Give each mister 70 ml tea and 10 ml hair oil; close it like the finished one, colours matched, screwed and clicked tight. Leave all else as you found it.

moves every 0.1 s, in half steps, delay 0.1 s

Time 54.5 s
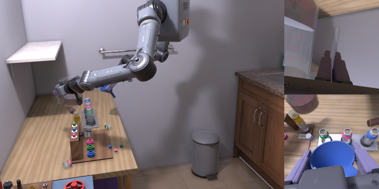C517 R434617678432567469458500591088e525584768 L376605622428536559439508421010e494558553

hold
R481494483494494510500 L499486498492500509500
R459488464487488521500 L499474498483500519500
R436482444478482531500 L499462498475500525500
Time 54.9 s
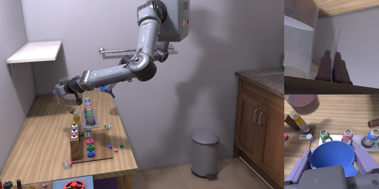C517 R431616676430562465455500589088e523584767 L376604622426535557439500421010e495557552

R422478431472476539500 L498452497469500531500
R416474426470476545500 L500448496467500535500
R422476431472478544500 L500448496466500533500
R447496452481484531500 L501450497465500531500
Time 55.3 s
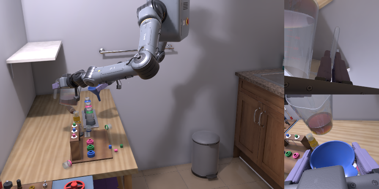C517 R414612661424531443440502580088e514584759 L376594621418530548443465425010e497554550

R473516476489492518500 L499452498464500530500
R491516492 L500462500472500523500
L500472500481500515500
L500484500491500508500
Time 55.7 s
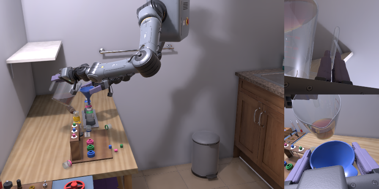C517 R409614656424518437436500577088e511584754 L376585621412524541454437438010e498552548

L500494500
hold
hold
R501516502499500503500e498498501
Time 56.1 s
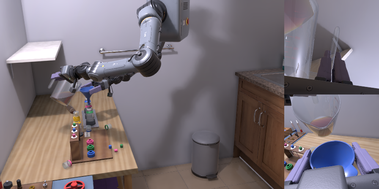C517 R409614656424518437436500577088e511584754 L376584621412523540455434440010e498552548

R505534504
R504544502
R502546499
R499542498
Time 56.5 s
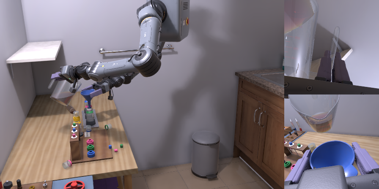C517 R409621656424517437436500577088e511585752 L376584621412523540455434440010e498552548

R500538500
R501530502
R500520500
R498512501
